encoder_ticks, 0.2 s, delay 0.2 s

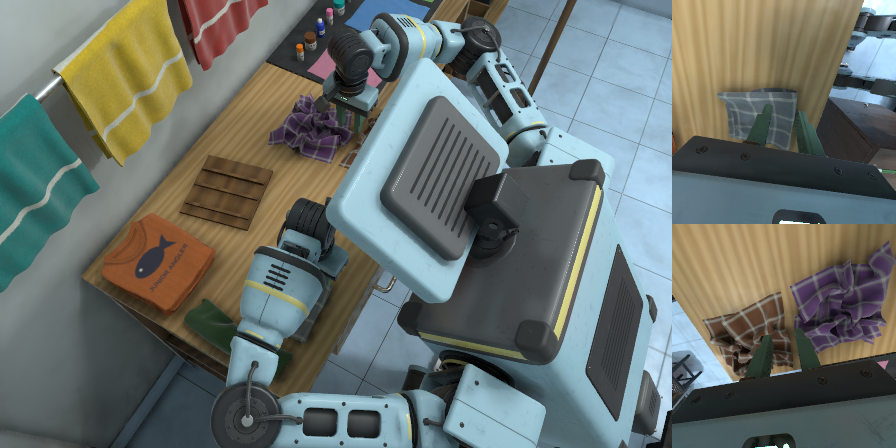R joints 139 47 -80 100 102 -107 -30, 527 -251 910, 0 0 -100, 100 -7 0, 31. L joints 143 32 -84 117 108 -96 -10, 427 101 885, 0 -1 -100, -99 11 -1, 33. Torso joints 231. Base. Camera 207 432 1811, 23 -42 -88, -90 -44 -2
3633,2581,1137,3186,3205,831,1704,31,3672,2414,1094,3382,3275,955,1939,33,231,0,0,2048

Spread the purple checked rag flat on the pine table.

3639,2512,1129,3159,3209,841,1734,31,3674,2413,1095,3382,3277,953,1940,33,230,-4,-28,2035
